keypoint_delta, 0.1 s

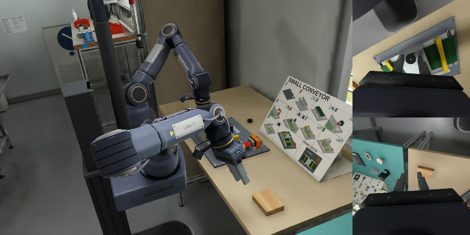R 137 603 689, 37 91 -21, -41 36 84, 32. L 57 680 1155, -1 100 0, 20 0 98, 36. Base. Camera 789, -5 47 88, 99 11 0

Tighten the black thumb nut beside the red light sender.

L499499499473500500529501503 B500500500
